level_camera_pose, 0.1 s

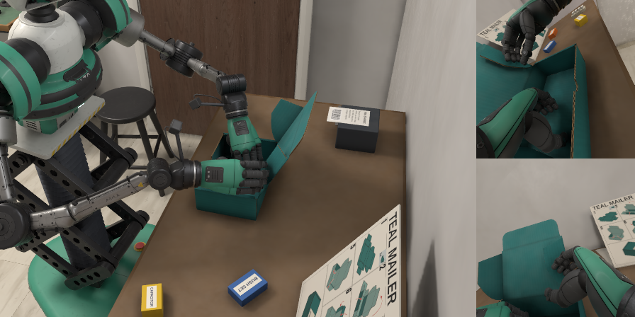R 21 729 875, 62 47 62, 78 -32 -54, 39, tips 15 19 125, 21 73 125, 4 73 125, -12 74 121, -27 77 109. L -15 844 1007, 1 100 -1, -28 1 96, 50, tips 15 -14 124, 20 -77 125, 4 -80 125, -13 -80 122, -27 -82 109. Base. Camera 861, -1 63 78, 100 2 0
R505682469562547562578468446039t500500500i500500500m500500500r500500500l500500500 L496711502501600499472501596050t500500500i500500500m500500500r500500500l500500500 B500500500

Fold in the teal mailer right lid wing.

R503682468559549564580470448040i500501500m500501500r500501500 L496714502500600500472500596035t502495500i500500501m500499501l499500500
